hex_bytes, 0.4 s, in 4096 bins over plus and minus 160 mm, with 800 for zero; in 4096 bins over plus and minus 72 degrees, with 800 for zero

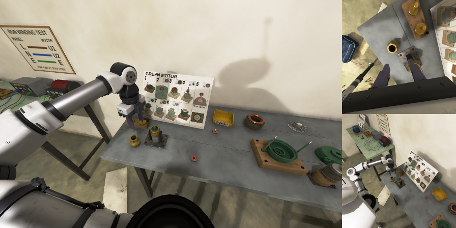R -157 372 369, -1 100 0, 46 0 89, 51. Base. Camera 530, 0 66 75, 100 0 0

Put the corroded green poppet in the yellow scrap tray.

58B9EB82F80080080089D800800800
